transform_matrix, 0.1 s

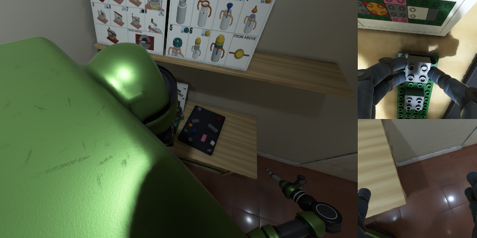R 597 -200 1054, 62 19 -76, 43 -89 13, 126, tips 0 -75 146, 12 74 147, -12 74 147. L 348 542 886, 0 0 -100, 65 -76 0, 25, tips 0 22 144, 12 -21 146, -12 -21 146. Base. Head 58 59. Camera 69 59 1805, 27 43 -86, 85 -53 0
right matrix: 0.658 0.428 0.620 0.597 0.404 -0.895 0.189 -0.200 0.636 0.126 -0.762 1.054; gripper: 0.126; thumb: 0.000 -0.075 0.146; index: 0.012 0.074 0.147; middle: -0.012 0.074 0.147
left matrix: 0.759 0.651 0.000 0.348 0.651 -0.759 -0.001 0.542 -0.001 0.001 -1.000 0.886; gripper: 0.025; thumb: 0.000 0.022 0.144; index: 0.012 -0.021 0.146; middle: -0.012 -0.021 0.146
base: 0.000 0.000 0.000
head: 1.017 1.033

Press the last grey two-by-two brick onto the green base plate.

right matrix: 0.658 0.428 0.620 0.597 0.403 -0.895 0.190 -0.200 0.636 0.125 -0.761 1.054
left matrix: 0.759 0.651 0.001 0.348 0.651 -0.759 0.000 0.543 0.001 0.000 -1.000 0.875; gripper: 0.010; thumb: 0.000 -0.002 0.134; index: 0.012 0.000 0.138; middle: -0.012 0.000 0.138
